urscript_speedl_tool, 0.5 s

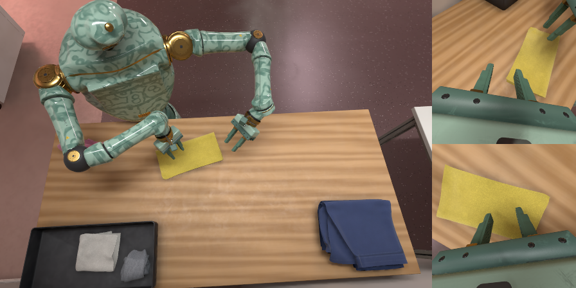R -175 1007 353, 23 94 -23, -67 -1 -74, 45. L 60 942 364, -57 63 -53, -57 17 81, 41. Base. Camera 1108, 0 93 36, 100 0 0

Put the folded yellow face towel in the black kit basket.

speedl(in_tool([-0.005, -0.052, 0.025, -0.15, -0.07, 0.59]), a=5) # right
rq_move(144) # right
speedl(in_tool([0.006, -0.004, -0.018, 0.14, 0.37, -0.08]), a=5) # left
rq_move(154) # left
set_base([0.000, 0.000, 0.000])
